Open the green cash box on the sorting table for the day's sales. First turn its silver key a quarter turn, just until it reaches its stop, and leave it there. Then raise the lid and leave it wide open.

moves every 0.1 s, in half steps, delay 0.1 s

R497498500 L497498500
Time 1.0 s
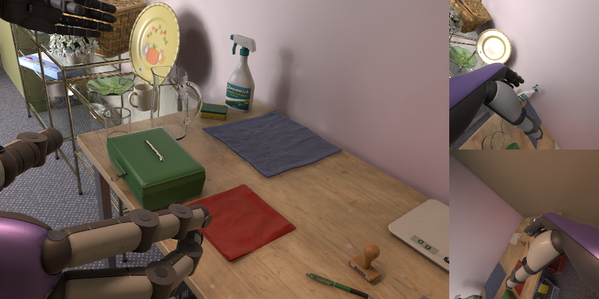C530 R480558337541522588587518455168t526482716i537682718m507683719r478684713l451681680e359638253 L416558538598511481484479404168t526518716i537318718m507317719r478316713l451319680e269642534

hold
Ri501500500m501500500r500482502l500496502
Ri503500500m502500500r501428488l503461511
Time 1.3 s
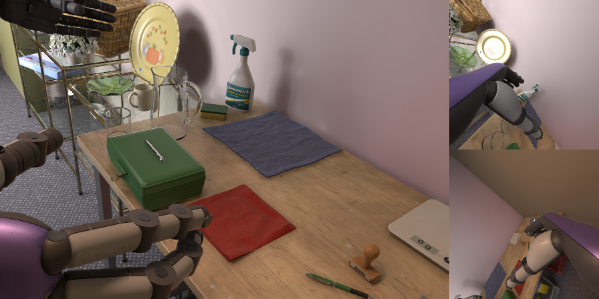C530 R480558337541522588587518455168t526482716i537682718m507683719r478683713l451681680e359638253 L416558538598511481484479404168t526518716i537318718m507317719r478316713l451319680e269642534

Ri504500500m503500500r503398448l510407492
Rm503500500r504418408l513397443
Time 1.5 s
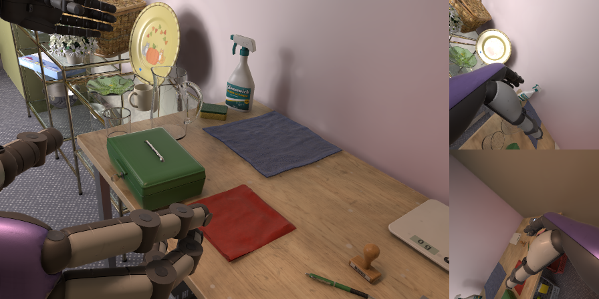C530 R480558337541522588587518455168t526482716i539682718m508683719r478628707l453651690e359638253 L416558538598511481484479404168t526518716i537318718m507317719r478316713l451319680e269642534

Rr503465423l508438421
Rr501495462l502486441
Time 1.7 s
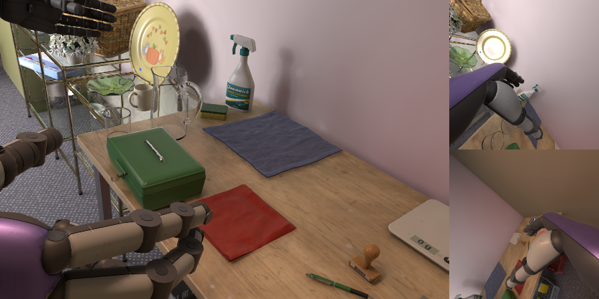C530 R480558337541522588587518455168t526481716i541682718m511683719r482570637l463569646e359638253 L416558538598511481484479404168t526518716i537318718m507317719r478316713l451319680e269642534

Rl500501479
Rt500501500i501498501m500499500r501500497l501502491
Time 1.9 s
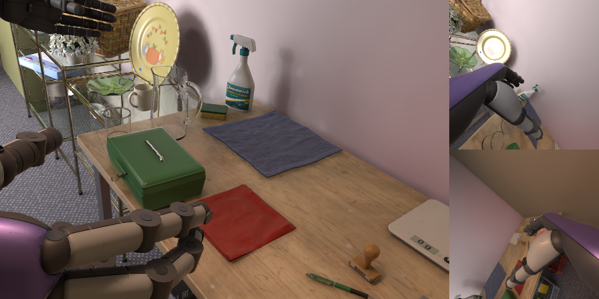C530 R480558337541522588587518455168t526481716i541682718m511683719r482570618l462567610e359638253 L416558538598511481484479404168t526518716i537318718m507317719r478316713l451319680e269642534

R495504507500502500500t500509502i500488501m500491500
R491512517497504500500t500514502i500486501m500488500
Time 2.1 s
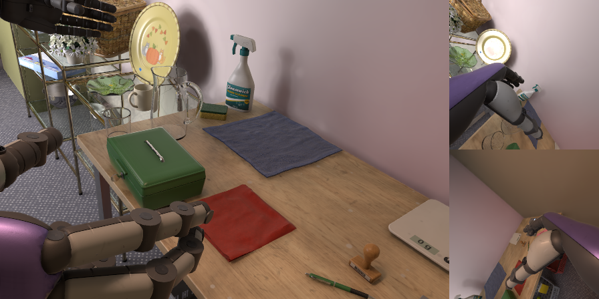C530 R480558337542522588587518454168t526482716i542681719m511682719r483570616l463568606e359638253 L416558538598511481484479404168t526518716i537318718m507317719r478316713l451319680e269642534

R482526539493506501500t500513501i500489500m500488500
R473540559491510502500t500508500i500490499m500488500 L497498500
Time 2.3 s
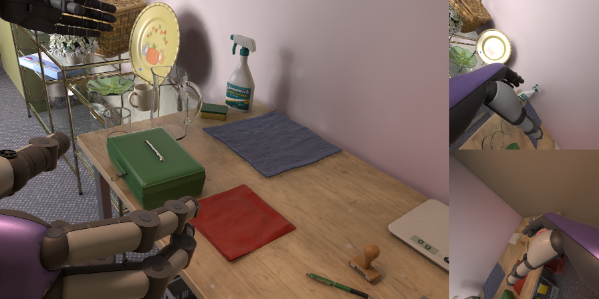C530 R479561339543524587586517452153t526491718i541669720m511673719r483570616l463568604e358639254 L416558538598511481484479404168t526518716i537318718m507317719r478316713l451319680e269642534

R467550574490514503500i500489500m500488500
R463552580490514503500i500489500m500488500
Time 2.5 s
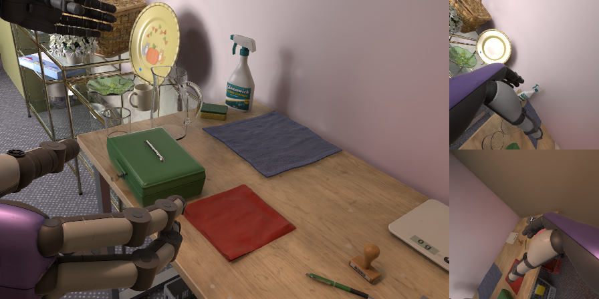C530 R476566346547527584584516448139t526499721i541662719m511665719r483570616l463568604e357641258 L416558538598511482484479404168t526518716i537318718m507317719r478316713l451319680e270642534

R460552582488510504500t500503498i500488500m500488500e498522565
R457552582488510504500t500510500i500489500m500488500e498518562
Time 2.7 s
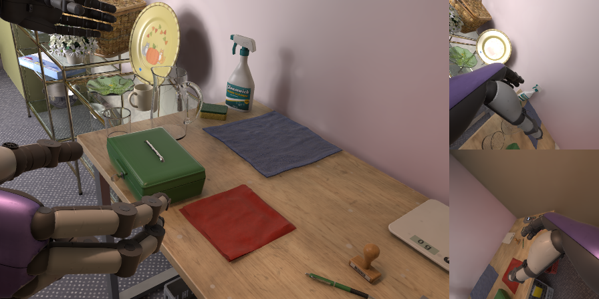C530 R473572355552531579580514442132t526498718i541655720m511657719r483570616l463568604e356645266 L416558538598511482484479404168t526518716i537318718m507317719r478316713l451319680e270642534

R457552582489510506500t500512500i500489500m500488500e496516566
R457552585489508506500t500511500i500488500m500488500e494516571
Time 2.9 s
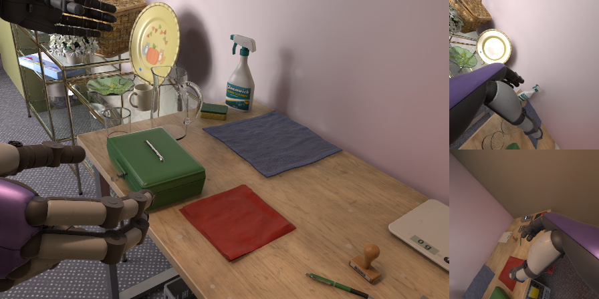C530 R468578363557535575576512436117t526505718i541647719m511649719r483570616l463568604e354647273 L416558538598511482484479404168t526518716i537318718m507317719r478316713l451319680e270642534

R456552583489506506500t500510500i500488500m500488500e493514572
R454552581489506506500t500511500i500488500m500488500e498508562
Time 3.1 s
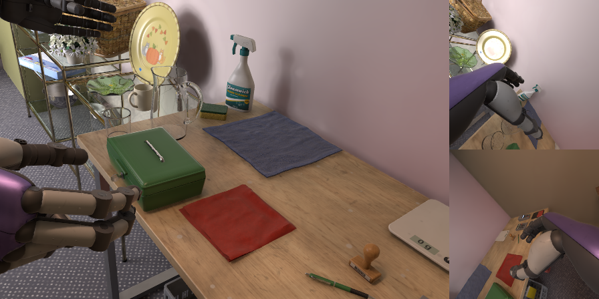C530 R464584372560538570573510432102t527512718i541639719m511641719r483570616l463568604e352649281 L416558538598511482484479404168t526518716i537318718m507317719r478316713l451319680e270642534

R456550583489506506500t500511500i500488500m500488500e520494535
R456550583489506506500t500511500i500488500m500488500e522492538
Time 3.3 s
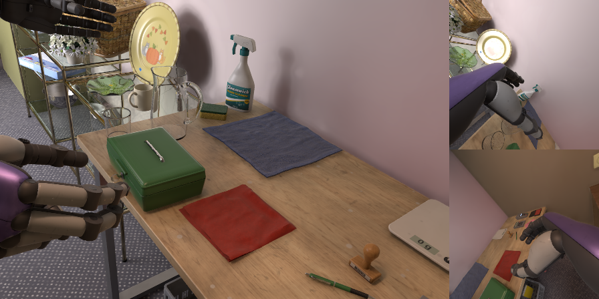C530 R459590380563542566569508429087t527519718i541631720m511633719r483570616l463568604e351651289 L416558538598511482484479404168t526518716i537318718m507317719r478316713l451319680e270642534

R454552581489506506500t500511500i500488500m500488500e506498559
R454554584489506509500t500511500i500488500m500488500e493504572
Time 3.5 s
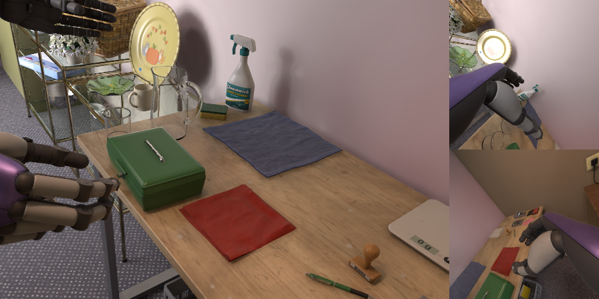C530 R455596388566545561566506425072t526526718i541623720m511625719r483570616l463568604e352651293 L416558538598511482484479404168t526518716i537318718m507317719r478316713l451319680e270642534

R456552583489506506500t500512500i500487500m500488500e491502576
R459552583489508506500t500512500i500487500m500488500e489500577
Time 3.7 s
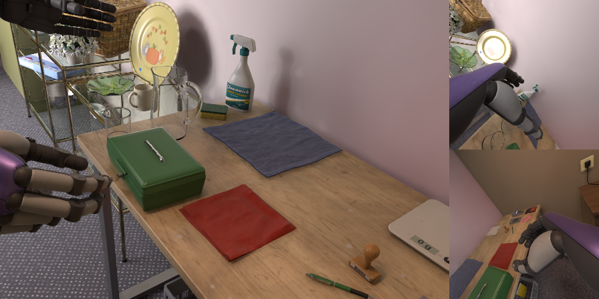C530 R450602397567548556562504422057t527533718i541615720m511617719r483570616l463568604e350652301 L416558538598511482484479404168t526518716i537318718m507317719r478316713l451319680e270642534

R459552583491508507500t500512500i500494500m500489500e488498578
R460550585491506507500t500512500i500496500m500495500e486494577
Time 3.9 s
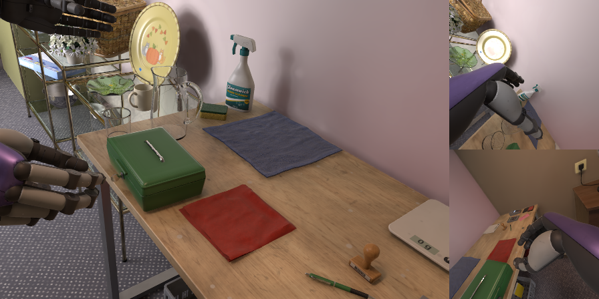C530 R445608406570551551558501419041t527541718i541606720m511609720r483570616l463568604e349652310 L416558538598511482484479404168t526518716i537318718m507317719r478316713l451319680e270642534

R461552584489506506500t500513500m500497500e511484565
R464554584489508506500t500513500e552466551
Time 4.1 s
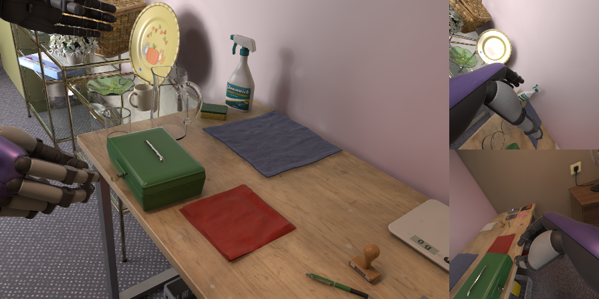C530 R441614415571554546555499416031t527548718i541605720m511605719r483570616l463568604e346652319 L416558538598511482484479404168t526518716i537318718m507317719r478316713l451319680e270642534

R470554582491508507500t500503499i500497499m500497499r500501499e568456551
R476552580489506509500t500509497i499494498m500494498r500501496l500501496e529466566
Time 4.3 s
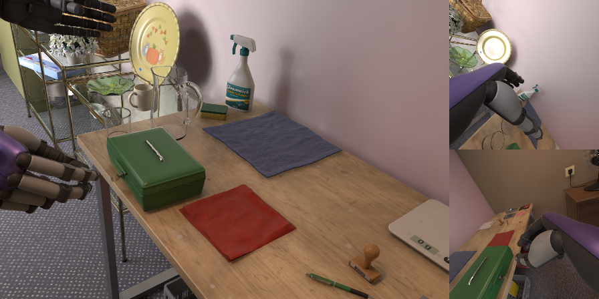C530 R437620424574555539550495413022t527557718i541604720m511604719r483570616l463568604e351648325 L416558538598511482484479404168t526518716i537318718m507317719r478316713l451319680e270642534

R480548572490504510500t500504499i500499499m500499499r499500500l500500499e487484571
R484540561495502509500t500510498i500497499m500497499r499500497l500500498
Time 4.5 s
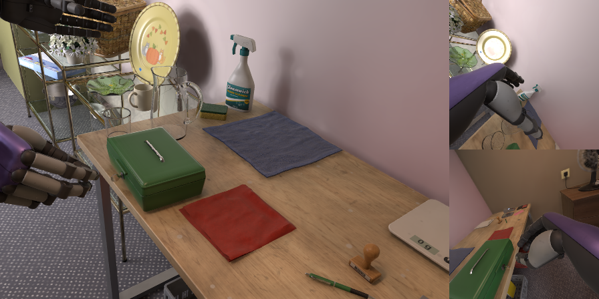C530 R435626432575557534546492412015t527560716i541600718m511601718r483571613l463569602e354645333 L416558538598511482484479404168t526518716i537318718m507317719r478316713l451319680e270642534

R491530543496500508500t501514497i499495499m500495498r500500495l501501496
R495520527t501514496i499494498
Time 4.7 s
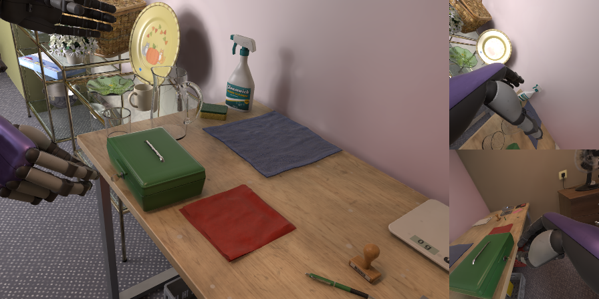C530 R434630438575559530544491410009t527565716i541600718m511600718r482570613l462569602e351643340 L416558538598511482484479404168t526518716i537318718m507317719r478316713l451319680e270642534

R498510514500496503500t499492503i501506502m500505502r500500504l500500503
R500504503500496503500r500500504l500499503
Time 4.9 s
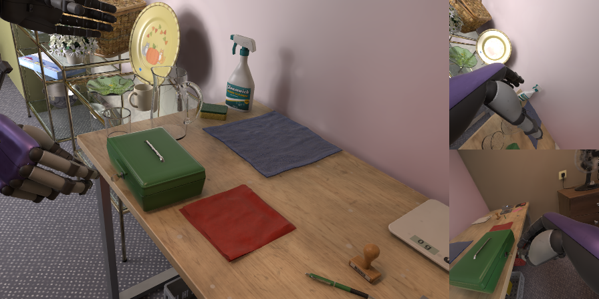C530 R433632441574560530544491410000t528574713i540596717m511596716r483570609l463570598e350643344 L416558538598511481484479404168t526518716i537318718m507317719r478316713l451319680e270642534

Rr500500504l500500503
Rr500500502l501500502
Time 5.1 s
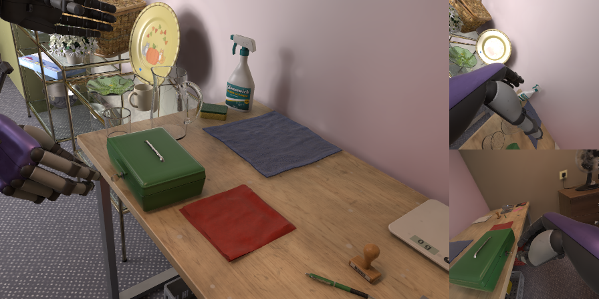C530 R433632441573561530544491411016t526561717i541604720m511603719r483570613l462569602e349643344 L416558538598511481484479404168t526518716i537318718m507317719r478316713l451319680e270642534

hold
hold
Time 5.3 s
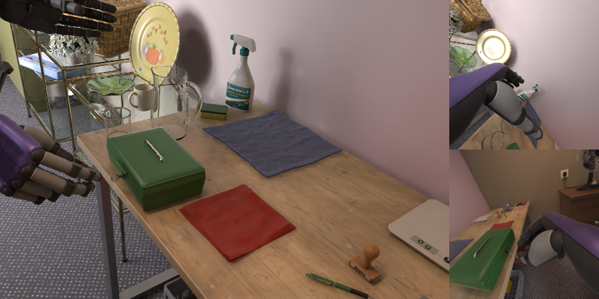C530 R433633441573561531545491411018t526560718i542604720m511603719r483570615l463569603e349643344 L416558538598511481484479404168t526518716i537318718m507317719r478316713l451319680e269642534

hold
R497494500
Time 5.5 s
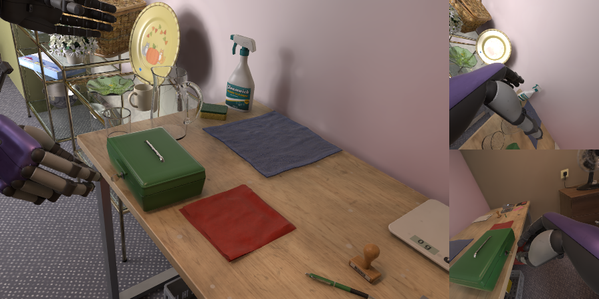C530 R433633441573561531545491411018t526560718i542604720m511603719r483570615l463569604e349643343 L416558538598511481484479404168t526518716i537318718m507317719r478316713l451319680e269642534

hold
hold
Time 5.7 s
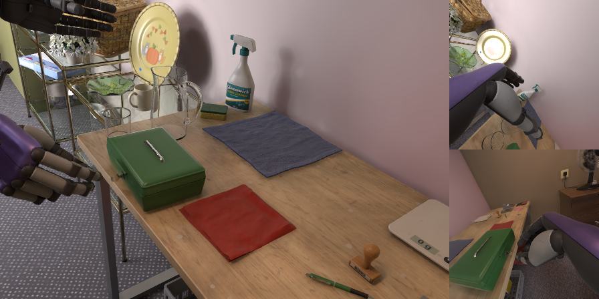C530 R433632441573561531545491411018t526560718i542604720m511603719r483570615l463569604e349643343 L416558538598511481484479404168t526518716i537318718m507317719r478316713l451319680e269642534

R499498498
hold
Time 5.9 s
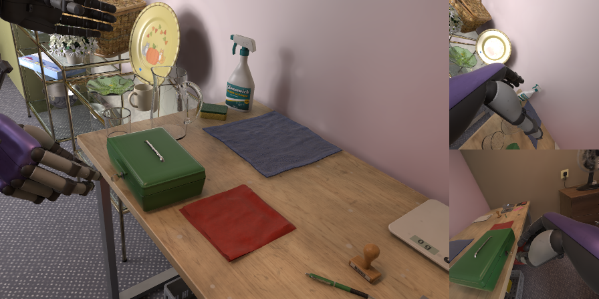C530 R433632441573561531545491411018t526560718i542604720m511603719r483570615l463569604e350643344 L416558538598511481484479404168t526518716i537318718m507317719r478316713l451319680e269642534

R499500498502500499500
R504504502503500498500e510496497
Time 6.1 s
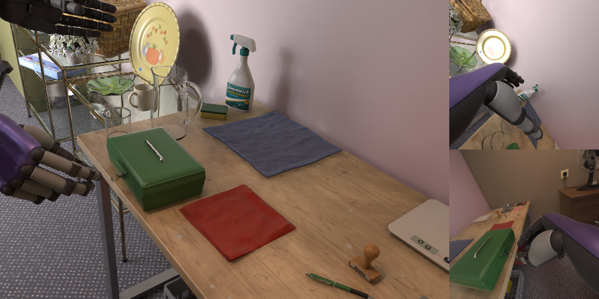C530 R433632441573561531545491411018t526560718i542604720m511603719r483570615l463569604e350643344 L416558538598511481484479404168t526518716i537318718m507317719r478316713l451319680e269642534

R509510505503500495500e522492493
R516516510502500493500e533486490
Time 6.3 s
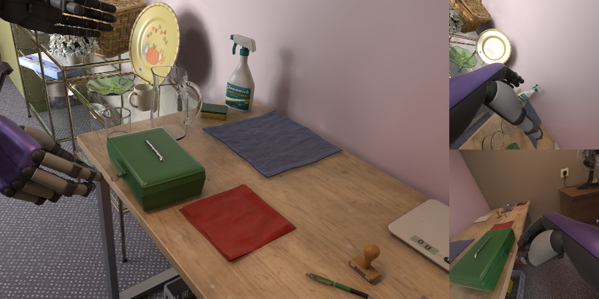C530 R434633441574560532545492411018t526560718i542604720m511604719r483570615l463569604e350643343 L416558538598511481484479404168t526518716i537318718m507317719r478316713l451319680e269642534

R521520514503498495500e543482490
R525516516505498496500e548478493
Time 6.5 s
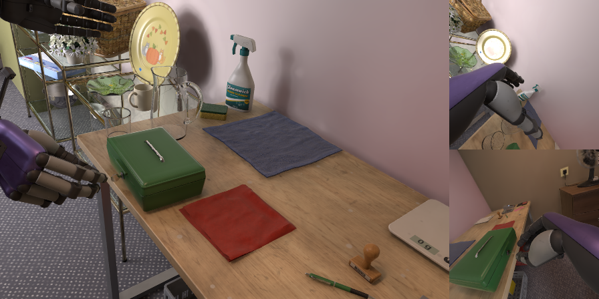C530 R436635443576557532544491411018t526560718i542604720m511604719r483570615l463569604e353642342 L416558538598511481484479404168t526518716i537318718m507317719r478316713l451319680e269642534

R527514515e549474497
R525508516e548468500
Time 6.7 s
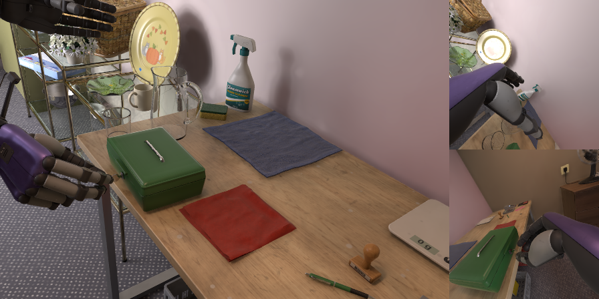C530 R440637445577555533544492410018t526560718i542604720m511604719r483570615l463569604e358640341 L416558538598511481484479404168t526518716i537318718m507317719r478316713l451319680e270642534

R522506516e545468503
R519504511500498503500e537474504
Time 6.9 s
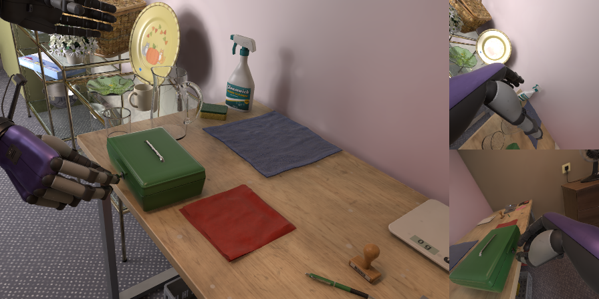C530 R443638446577554533544492410018t526560718i542604720m511604719r483570615l463569604e363636341 L416558538598511481484479404168t526518716i537318718m507317719r478316713l451319680e270642534

R515502509e528480503
R508498507e524482501
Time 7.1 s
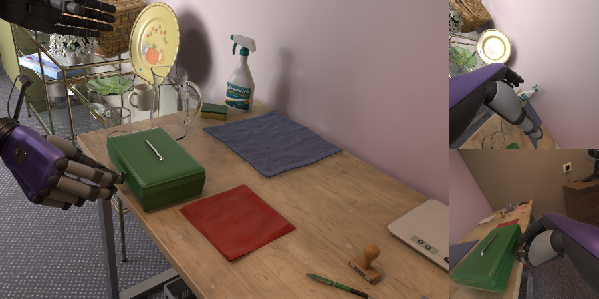C530 R445639448577554533544492410018t526560718i542604720m511604719r483570615l463569604e367634342 L416558538598511481484479404168t526518716i537318718m507317719r478316713l451319680e270642534

R502498503e520484500
hold
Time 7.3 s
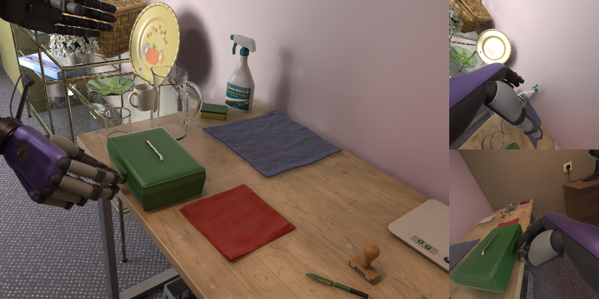C530 R446639448577555533544492410018t526560718i542605720m511604719r483570615l463569604e369632342 L416558538598511481484479404168t526518716i537318718m507317719r478316713l451319680e270642534

R501498502
hold
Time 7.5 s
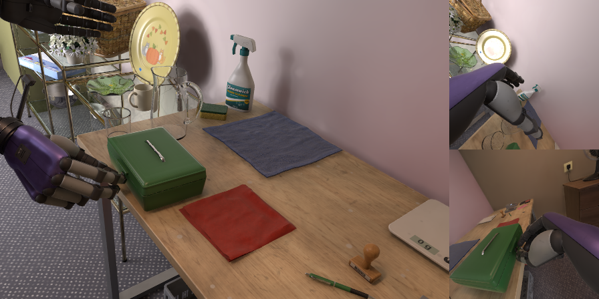C530 R446639448577555533544492411018t526560718i541604720m511604719r483570615l463569604e370631342 L416558538598511481484479404168t526518716i537318718m507317719r478316713l451319680e269642534

Ri500499500
Ri500499499
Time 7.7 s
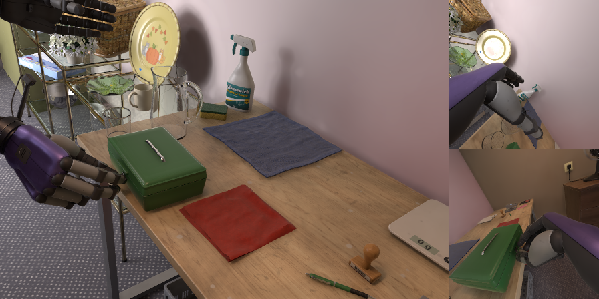C530 R446639448576555533544492411018t526560718i541604720m511604719r483570615l463569604e370631342 L416558538598511481484479404168t526518716i537318718m507317719r478316713l451319680e269642534

Rt500506500i500494500m500495500
Ri500495500
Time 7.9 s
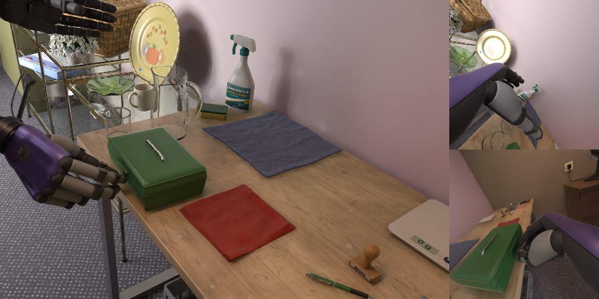C530 R446639449576555533544492411017t526560718i541603719m511603719r483570615l463569604e370631342 L416558538598511481484479404168t526518716i537318718m507317719r478316713l451319680e269642534

Rt500506500i500495500m500495500
Rt500505500i500494500m500495500
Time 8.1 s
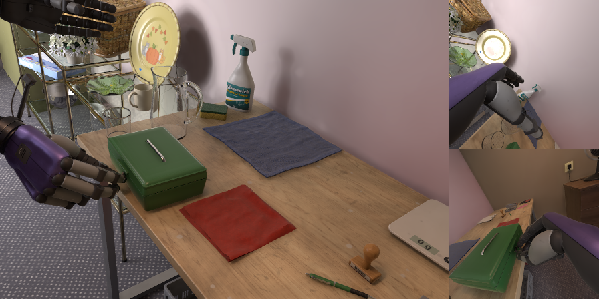C530 R446639449576555533545492411008t526565718i541599720m511599719r483570615l463569604e370631342 L416558538598511481484479404168t526518716i537318718m507317719r478316713l451319680e269642534

Rt500505500i500494500m500495500
Rt500505500i500493500m500495500
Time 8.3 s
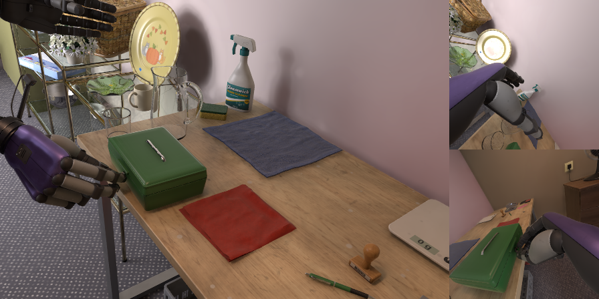C530 R446639448576555533545492411002t526568718i542597720m511596719r483570615l463569604e370631342 L416558538598511481484479404168t526518716i537318718m507317719r478316713l451319680e269642534

R499498498499500498500t500504498i499497499m500499499
R497498500496498495500t501513495i498493497m500496497r500501496l500500497
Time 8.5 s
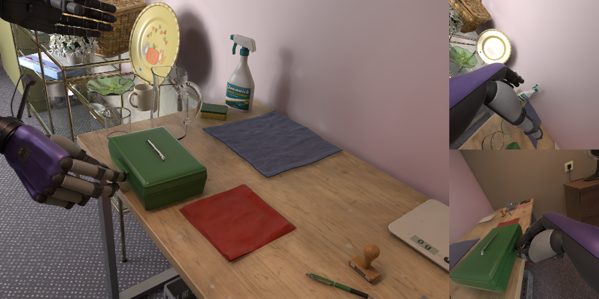C530 R446639448576555533544492411000t526569718i542594721m511593719r483570615l463569604e370631342 L416558538598511481484479404168t526518716i537318718m507317719r478316713l451319680e269642534

R494500499491498489500t502522491i497490495m500492495r500500495l501501496
R494502499487500480500t502519493m500494497r500500495l501501496
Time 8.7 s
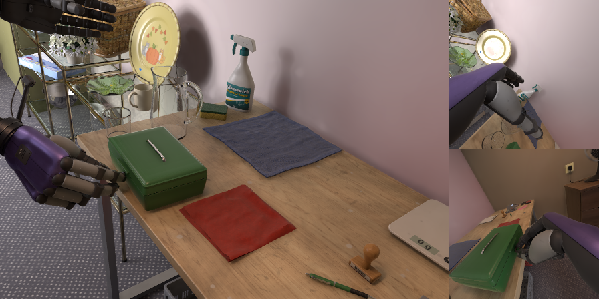C530 R446639449577554533545489411000t527570717i541594720m511591717r483571613l463569602e371631342 L416558538598511481484479404168t526518716i537318718m507317719r478316713l451319680e269642534

R494502499483498475500t502520493i498488495m499496498r500500495l501501496
R494502499481496472500t502521492i497486494m499497498r500501495l501501496
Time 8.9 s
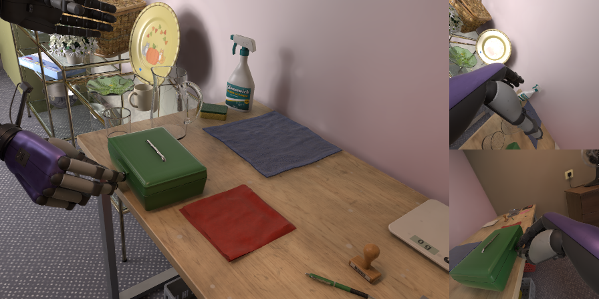C530 R446640449582549530544481412000t527572716i541596720m511587715r483570610l463570599e371630342 L416558538598511481484479404168t526518716i537318718m507317719r478316713l451319680e269642534

R496502498479494470500t502522492i497485494m500497498r500501495l501501496e516490495
R497502500478492472500t501515495i497488496m500499500r499501495l500501496
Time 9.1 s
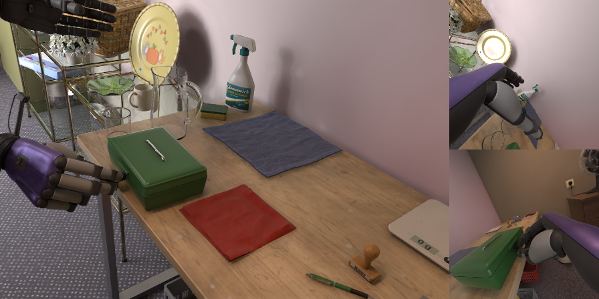C530 R446640448586543527542469415000t527573716i542596720m510587715r483571607l463571596e372630342 L416558538598511481484479404168t526518716i537318718m507317719r478316713l451319680e270642534

R499502498478490472500t501516495i497487496r499501495l500501496e503504485
R499502498477490474500t501518494i497485495m500497499r499501495l500501496e491516479
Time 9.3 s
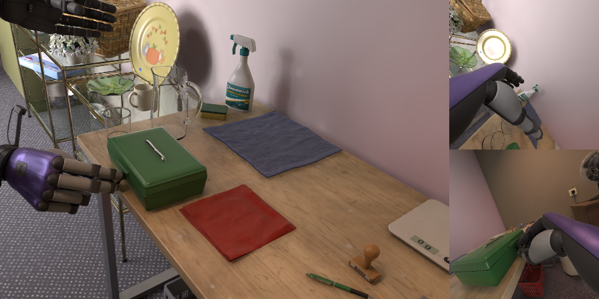C530 R446640448590535525540457419000t527573716i541596720m510588715r483571604l463571594e374629341 L416558538598511481484479404168t526518716i537318718m507317719r478316713l451319680e270642534

R498502497477488474500t502522492i497484494m500496498l500501496e486522473
R498502497477486474500r500502497l500501497e493518468
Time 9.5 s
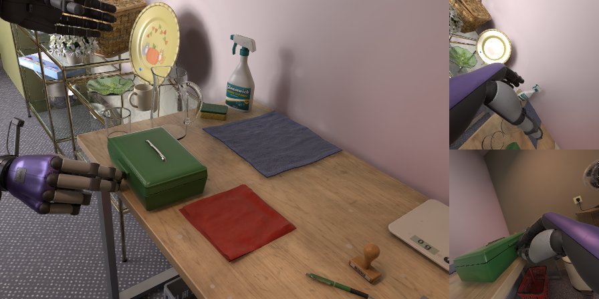C530 R446640448592529525538446425000t527573717i542596720m510587716r483572600l462572591e373630339 L416558538598511481484479404168t526518716i537318718m507317719r478316713l451319680e270642534

R496500495476486476500t501519493l500501498e494518464
R495500497474486477500t501522492i496483493m499495498r500503498e488524459
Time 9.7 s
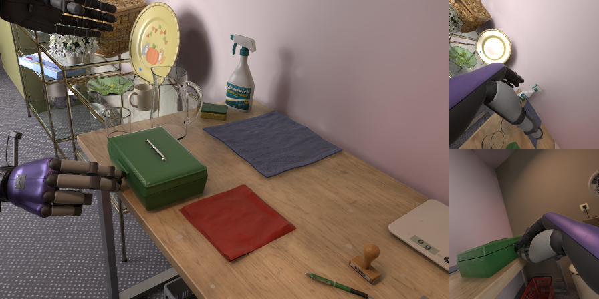C530 R446640448593523527536436432000t527573717i542596720m510587715r483573599l462573589e372632335 L416558538598511481484479404168t526518716i537318718m507317719r478316713l451319680e269642534

R495500497473486478500t501519493i497484494m500496498r499503499e484528454
R496498495473486478500t501522492i496483493m500495498e485526451
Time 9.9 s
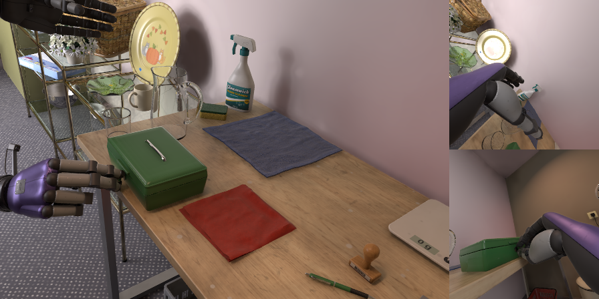C530 R446640448594519529533426441000t527573717i542596720m510587715r483574598l461573589e370635331 L416558538598511481484479404168t526518716i537318718m507317719r478316713l451319680e269642534

R496498495472486481500
R495496497471486482500
